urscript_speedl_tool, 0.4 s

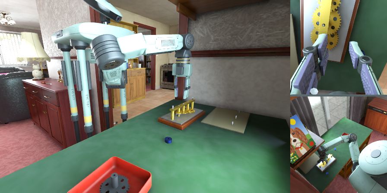R 179 169 691, 0 100 0, -84 0 54, 36. Base. Camera 1083, 0 25 97, 100 1 0

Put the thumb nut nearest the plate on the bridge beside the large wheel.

speedl(in_tool([-0.141, 0.116, 0.034, 0.00, 0.00, -0.72]), a=5)
rq_move(178)
set_base([0.000, 0.000, 0.000])
